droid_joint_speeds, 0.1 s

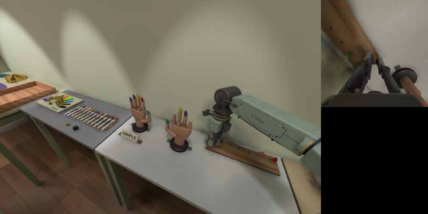R joints 52 104 -84 103 -75 92 -7, 716 9 856, 0 0 -100, -85 52 0, 14. Torso joints 569. Base. Camera 235 41 1319, 75 39 -54, 46 -89 0

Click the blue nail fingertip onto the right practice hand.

[-0.07, 0.25, 0.25, -0.10, 0.21, 0.24, -0.10, 1.00, 0.000, 0.000, 0.000, 0.00]
